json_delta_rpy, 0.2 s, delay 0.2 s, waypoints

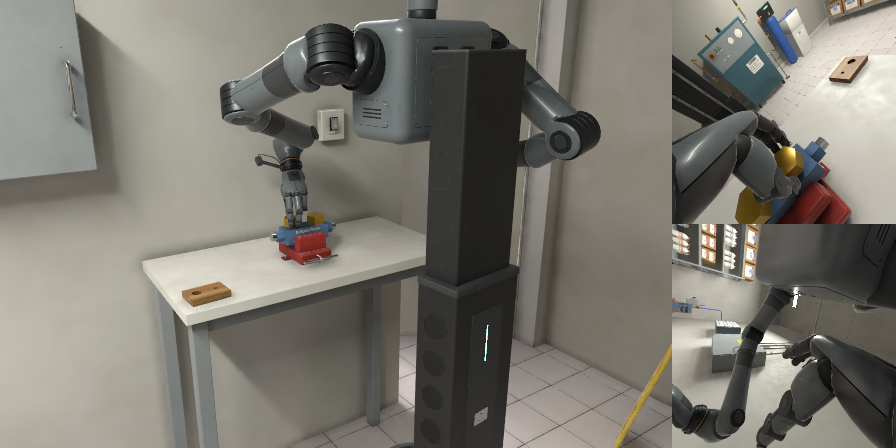R 277 -130 1229, 83 54 -12, -33 66 67, 96, tips 17 -13 122, 29 106 123, 6 107 125, -18 107 121. L 460 83 972, 0 0 -100, 93 -37 0, 44, tips 16 -17 123, 26 -77 125, 6 -78 124, -13 -40 63. Base. Camera -835 923 1420, 76 -59 -29, -61 -79 -1

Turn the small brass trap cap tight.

{"right": {"position": {"x": -0.7, "y": 0.7, "z": 0.5}, "rotation": {"roll": 0.0, "pitch": -0.2, "yaw": 0.0}, "thumb": {"thumb_x": 0.0, "thumb_y": 0.1, "thumb_z": 0.0}}, "left": {"position": {"x": 1.1, "y": 1.3, "z": 0.1}, "rotation": {"roll": 0.0, "pitch": 0.2, "yaw": 52.0}, "grip": 0.47, "thumb": {"thumb_x": 0.1, "thumb_y": -0.4, "thumb_z": 0.1}, "index": {"index_x": -0.4, "index_y": 0.2, "index_z": 0.1}, "middle": {"middle_x": 0.0, "middle_y": 0.0, "middle_z": 0.6}, "ring": {"ring_x": 0.0, "ring_y": -0.2, "ring_z": 3.3}}, "base": {"forward": -0.3, "left": 0.1, "turn_left": 0.1}}
